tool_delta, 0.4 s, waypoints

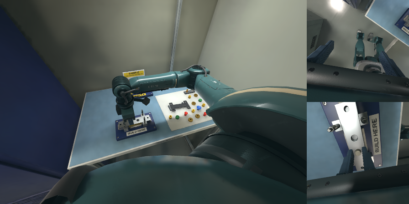R -112 428 291, 0 100 1, 29 1 -96, 21. L -332 142 20, 0 100 0, 82 0 57, 110. Base. Head -34 46. Camera 478, 0 71 70, 100 0 0

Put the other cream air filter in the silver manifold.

R503501483 E501500
